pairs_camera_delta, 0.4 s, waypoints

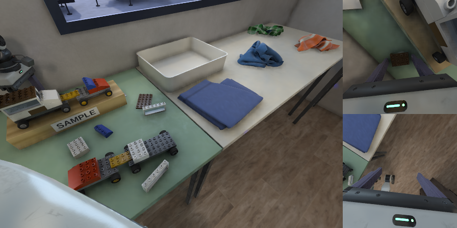R 442 -42 255, 0 69 73, 90 32 -30, 128. L -564 -45 650, 0 69 72, 9 72 -69, 84. Base. Head 24 46. Camera 465, 0 -69 -73

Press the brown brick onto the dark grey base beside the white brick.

R: position x=+0 y=-1 z=+1 rotation rx=+0.0 ry=+0.2 rz=-0.1 | L: position x=+1 y=+6 z=+6 rotation rx=+0.1 ry=+0.0 rz=-0.1 | base forward=-1 left=+0 turn_left=+0.0
